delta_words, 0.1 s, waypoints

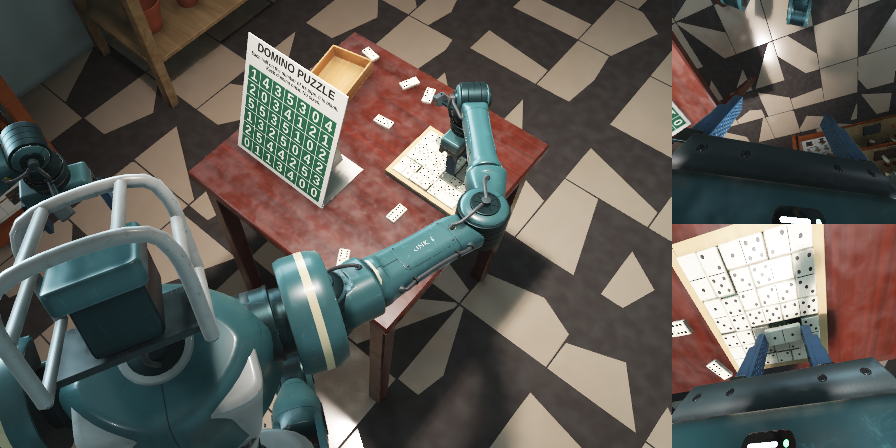R 230 1111 804, 0 100 -1, 66 1 75, 47. L -507 919 562, 0 100 0, -95 0 -31, 110. Base. Camera 1879, -4 86 50, 100 4 0

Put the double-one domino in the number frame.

R right 1 down 1 away 2 tipaway 0 close 10 L right 0 B500500500
